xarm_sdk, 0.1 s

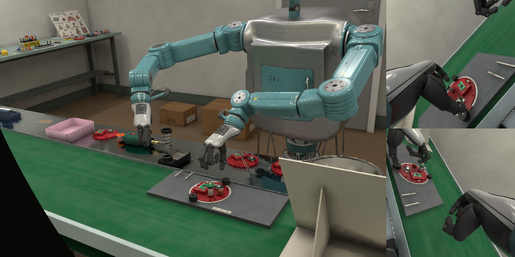R 594 -265 118, -1 0 -100, 79 61 -1, 1, tips 18 36 107, 18 59 108, 7 44 74. L 548 -34 76, 20 -2 -98, -98 6 -20, 42, tips 15 -3 125, 16 -77 110, 6 -44 74. Base. Camera 1399 626 624, -71 -61 -36, -63 77 -6
right.set_servo_cartesian([593.7, -265.3, 117.5, -179.5, 0.0, 127.5])
right.set_gripper_position(6)
right.move_thumb(17.5, 35.6, 106.6)
right.move_index(18.4, 58.7, 107.8)
right.move_middle(6.6, 43.8, 73.7)
left.set_servo_cartesian([548.1, -34.2, 76.4, -168.2, -0.5, -93.5])
left.set_gripper_position(371)
left.move_thumb(15.1, -3.5, 124.8)
left.move_index(15.9, -77.1, 109.6)
left.move_middle(6.2, -43.7, 74.2)
base.move(0.0, 0.0, 0.0)

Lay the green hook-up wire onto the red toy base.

right.set_servo_cartesian([598.4, -278.1, 124.0, -180.1, 0.0, 132.4])
right.set_gripper_position(1)
right.move_thumb(17.6, 35.6, 106.6)
right.move_index(18.2, 58.0, 107.7)
right.move_middle(6.6, 43.9, 73.8)
left.set_servo_cartesian([546.9, -80.2, 68.2, -174.4, -0.2, -90.9])
left.set_gripper_position(284)
left.move_thumb(15.1, -11.0, 114.3)
left.move_index(16.9, -67.8, 107.4)
left.move_middle(6.2, -43.7, 74.1)
base.move(0.0, 0.1, 0.0)
